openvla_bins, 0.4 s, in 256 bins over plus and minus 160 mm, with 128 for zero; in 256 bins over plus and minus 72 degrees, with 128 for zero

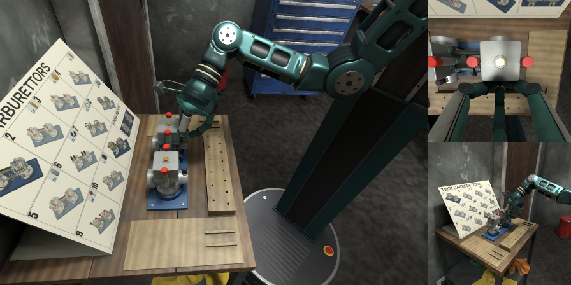R -68 -26 612, -28 68 68, 41 -55 73, 8, tips 0 -14 153, 13 7 152, -7 4 151. Base. Camera 520, 8 -69 -72

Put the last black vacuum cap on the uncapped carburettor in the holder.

128 128 128 128 128 128 11 128 126 129 132 130 130 128 128 128 128 128 128
